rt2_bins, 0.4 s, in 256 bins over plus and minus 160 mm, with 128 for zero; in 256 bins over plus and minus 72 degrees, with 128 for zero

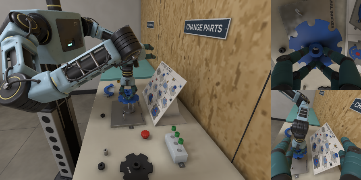R 477 -117 1247, -1 93 -36, 96 12 27, 112, tips 19 -66 131, 19 66 131, -19 66 131, -19 -66 131. L 397 17 977, -1 0 -100, 99 12 -1, 27, tips 19 21 131, 19 -22 131, -19 -6 130, -19 6 130. Base. Camera 571 -699 1378, -16 88 -44, 98 17 -1

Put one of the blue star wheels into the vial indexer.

0 128 128 128 128 128 128 0 128 128 128 128 128 128 128 128 128 128 128 128 128 128 104 128 128 128 227 128 128 128 128 128 128 128 128 128 128 128 128 128 128 128
